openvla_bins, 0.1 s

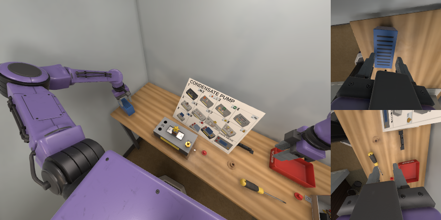R 445 162 426, 0 59 80, 60 -65 48, 38. L -279 -56 779, 2 62 79, 78 -50 37, 56. Base. Camera 689, 0 -60 -80

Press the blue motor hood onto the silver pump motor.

128 128 128 128 128 128 103 126 127 129 129 124 125 153 128 128 128
